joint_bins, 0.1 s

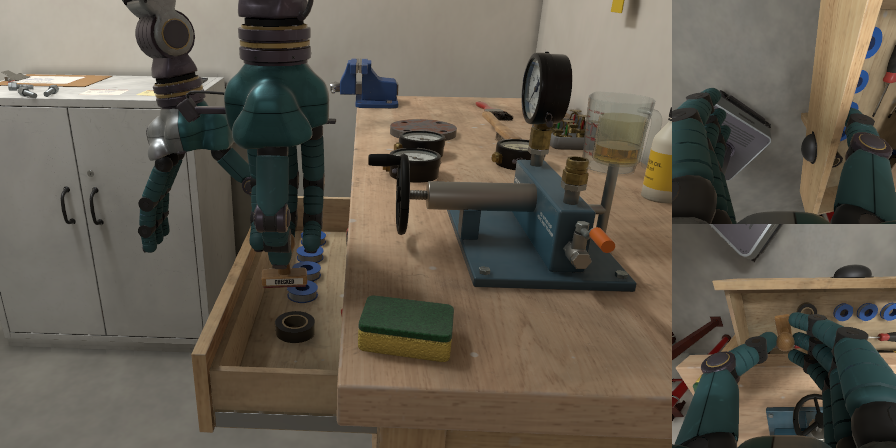R joints -7 46 -17 115 -23 20 -27, 594 -231 192, 1 0 -100, 71 70 0, 24, tips 0 -26 232, 37 20 234, 0 27 236, -37 20 234. L joints -10 63 -16 102 2 9 136, 681 104 83, 11 -11 -99, 69 -71 16, 202, tips 0 119 232, 37 -117 234, 0 -117 234, -37 -117 234. Torso joints 226. Camera 170 -800 515, 62 68 -39, 74 -67 1

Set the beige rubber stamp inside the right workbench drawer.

128 130 128 128 128 127 128 12 128 128 128 128 128 128 128 128 128 128 128 128 127 126 128 129 128 129 128 255 128 128 128 128 128 128 128 128 128 128 128 128 128
